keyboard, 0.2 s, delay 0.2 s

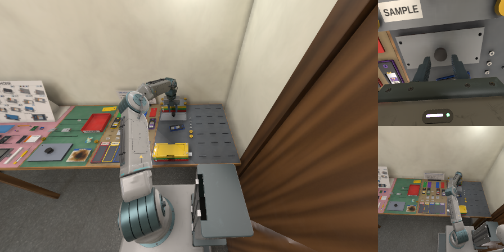R -122 632 741, 0 100 0, 100 0 0, 42. Base. Head -91 47. Camera 704, 0 74 68, 100 0 0

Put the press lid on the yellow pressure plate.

> a1 f10 q1
